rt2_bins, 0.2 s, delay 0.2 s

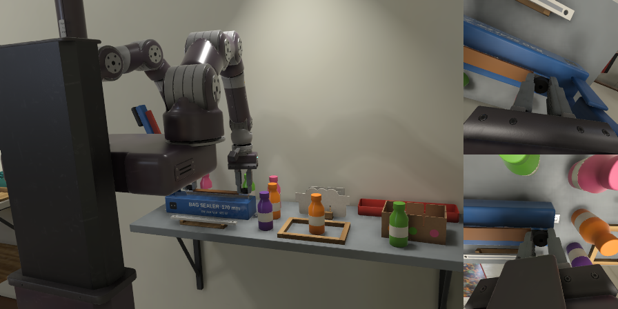R 503 -118 96, 0 0 -100, 22 -98 0, 25. L 501 92 97, 0 -1 -100, -21 98 -1, 25. Base. Camera -678 -599 472, 90 40 -20, 39 -92 -6

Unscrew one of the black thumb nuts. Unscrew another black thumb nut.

0 128 128 128 129 129 212 255 128 128 128 129 128 211 255 128 128 128
